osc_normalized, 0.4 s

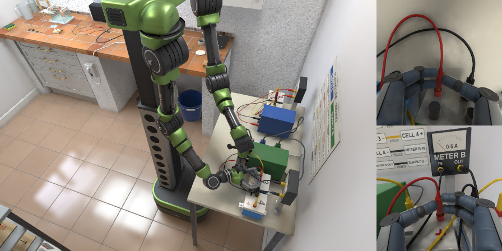R 510 -247 129, 100 0 1, 0 -100 0, 5, tips 0 -11 127, 12 11 130, -12 11 131. L 393 -118 33, 0 -13 -99, 2 99 -13, 5, tips 0 12 127, 12 -10 129, -12 -11 130. Base. Camera 419 -863 1180, -26 60 -76, 94 35 -4

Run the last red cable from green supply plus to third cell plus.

[-0.005, 0.004, -0.025, 0.000, 0.000, 0.000, 1.00, 0.000, 0.000, 0.000, 0.000, 0.000, 0.000, 0.000, 0.000, 0.000, 0.020, -0.003, 0.001, 0.000, 0.000, 0.000, 1.00, 0.000, -0.017, -0.016, 0.000, -0.010, 0.020, 0.000, -0.006, 0.006, -0.002, 0.000, -0.001]
